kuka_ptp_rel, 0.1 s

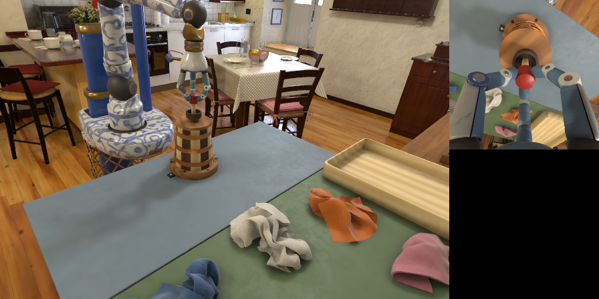R joints 60 7 83 104 -8 77 -63, 405 104 281, -2 -2 -100, 4 100 -2, 24, tips 0 -18 145, 18 11 146, -17 11 145. Torso joints 484. Base. Camera 1170 -424 598, -65 58 -49, 65 76 4

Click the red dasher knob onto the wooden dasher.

PTP_REL {A1 -0.07, A2 0.03, A3 -0.05, A4 0.24, A5 -0.03, A6 -0.24, A7 0.06}
GRIP(21.0)
